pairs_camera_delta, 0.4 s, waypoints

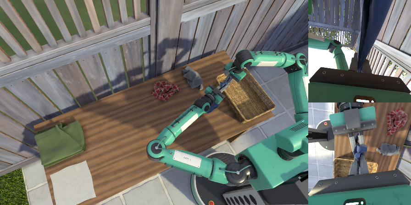R 431 -123 1277, -13 49 86, -68 -68 28, 5. L 428 -106 1308, 74 -60 30, -67 -67 32, 10. Base. Camera 2326, 1 -43 -90

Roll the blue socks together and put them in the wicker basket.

R: position x=-1 y=+0 z=+0 rotation rx=+0.0 ry=+0.0 rz=+0.4 grip=-1 | L: position x=+0 y=+0 z=+0 rotation rx=+0.3 ry=-0.3 rz=+0.0 grip=-10 | base forward=+0 left=+0 turn_left=+0.0
